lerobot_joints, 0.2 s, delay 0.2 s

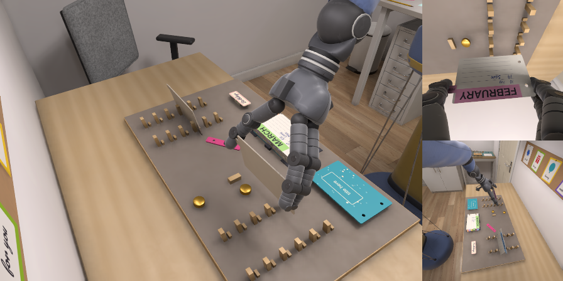R joints 118 18 -116 101 -58 -13 88, 911 35 168, 59 9 -80, 4 99 14, 152, tips 0 -95 174, 15 82 178, -15 94 176. Torso joints 618. Base. Camera 1160 328 571, -35 -66 -67, -87 50 -3
{"j1.pos": 117.8, "j2.pos": 17.6, "j3.pos": -116.5, "j4.pos": 101.4, "j5.pos": -57.8, "j6.pos": -13.4, "j7.pos": 87.9, "grip.pos": 100, "thumb_x.pos": 0.0, "thumb_y.pos": -94.8, "thumb_z.pos": 174.0, "index_x.pos": 15.2, "index_y.pos": 82.4, "index_z.pos": 178.4, "middle_x.pos": -15.2, "middle_y.pos": 93.7, "middle_z.pos": 176.4, "t1.pos": 618.2, "forward.pos": 0.0, "left.pos": 0.0, "turn_left.pos": 0.0}

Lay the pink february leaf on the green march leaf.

{"j1.pos": 120.8, "j2.pos": 24.0, "j3.pos": -116.7, "j4.pos": 115.1, "j5.pos": -60.6, "j6.pos": -16.2, "j7.pos": 93.9, "grip.pos": 96, "thumb_x.pos": 0.0, "thumb_y.pos": -89.9, "thumb_z.pos": 175.7, "index_x.pos": 15.2, "index_y.pos": 74.4, "index_z.pos": 180.2, "middle_x.pos": -15.2, "middle_y.pos": 94.0, "middle_z.pos": 176.2, "t1.pos": 618.4, "forward.pos": 0.0, "left.pos": 0.1, "turn_left.pos": 0.0}
